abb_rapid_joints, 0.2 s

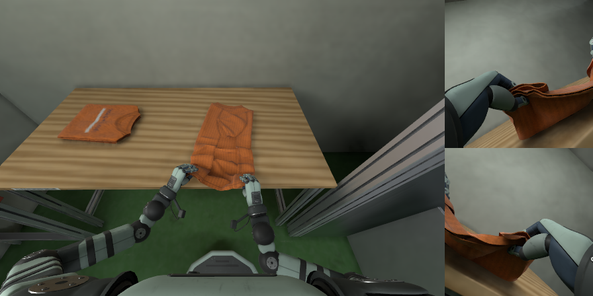R joints 2 33 110 119 -63 2 -161, 427 -78 81, 84 26 -47, 50 -7 86, 0, tips 13 29 105, 18 41 105, 3 41 106, -11 39 103. L joints 16 54 111 111 -41 -9 -125, 462 110 85, 66 -61 -43, -49 9 -87, 0, tips 12 -31 105, 18 -42 105, 3 -41 107, -10 -38 102. Torso joints 731. Base. Head 0 52. Camera 127 1 657, 62 0 -79, 0 -100 0
T_ROB_R: MoveAbsJ [2.0,33.0,109.9,118.6,-63.4,1.7,-161.1], vmax, fine, tool0;
T_ROB_R: g_MoveTo 0.0;
T_ROB_R: Set_thumb [12.6,28.6,105.1];
T_ROB_R: Set_index [18.1,41.1,105.2];
T_ROB_R: Set_middle [3.3,41.3,106.3];
T_ROB_R: Set_ring [-10.5,39.0,103.0];
T_ROB_L: MoveAbsJ [15.6,53.5,110.7,111.4,-41.3,-8.6,-125.2], vmax, fine, tool0;
T_ROB_L: g_MoveTo 0.0;
T_ROB_L: Set_thumb [12.3,-31.3,104.8];
T_ROB_L: Set_index [18.0,-42.0,105.5];
T_ROB_L: Set_middle [3.4,-40.7,107.0];
T_ROB_L: Set_ring [-10.2,-38.1,101.9];
Set_torso [730.8];
Set_base [0.0,0.0,0.0];
Set_head [-0.1,51.9];

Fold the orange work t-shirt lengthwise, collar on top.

T_ROB_R: MoveAbsJ [2.0,33.1,109.8,118.7,-63.6,1.8,-161.1], vmax, fine, tool0;
T_ROB_R: Set_thumb [19.0,70.9,79.1];
T_ROB_R: Set_index [14.1,16.9,90.4];
T_ROB_R: Set_middle [4.7,26.7,97.5];
T_ROB_R: Set_ring [-10.2,38.6,102.4];
T_ROB_L: MoveAbsJ [15.7,53.5,110.5,111.5,-41.4,-8.4,-125.3], vmax, fine, tool0;
T_ROB_L: Set_thumb [18.9,-71.9,78.5];
T_ROB_L: Set_index [15.0,-18.2,92.2];
T_ROB_L: Set_middle [4.7,-25.2,97.4];
T_ROB_L: Set_ring [-11.0,-38.7,102.5];
Set_torso [756.9];
Set_head [0.1,52.0];
